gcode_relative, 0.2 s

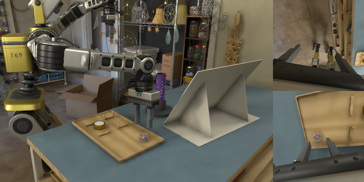R 380 -518 72, -2 -10 -99, -46 88 -8, 49. L 403 168 313, 0 0 -100, 0 -100 0, 110. Base. Camera 119 -1213 441, 30 90 -32, 95 -31 2

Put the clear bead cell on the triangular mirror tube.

T1 G91 G1 X-1.4 Y-7.7 Z-12.1 A3.8 B-0.8 C-3.3 S49.4
